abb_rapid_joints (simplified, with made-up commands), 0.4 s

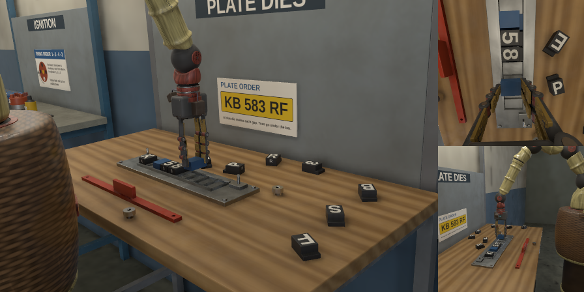R joints -29 33 38 82 0 28 97, 537 277 81, -1 -1 -100, 93 37 -1, 47. Torso joints 415. Base. Camera 188 -857 440, 34 90 -27, 93 -37 -6
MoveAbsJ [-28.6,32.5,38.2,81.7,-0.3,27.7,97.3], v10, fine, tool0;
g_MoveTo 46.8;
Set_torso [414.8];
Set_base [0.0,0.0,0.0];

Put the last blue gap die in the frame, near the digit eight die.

MoveAbsJ [-28.6,33.5,36.8,82.8,0.1,26.8,97.6], v20, fine, tool0;
g_MoveTo 38.9;
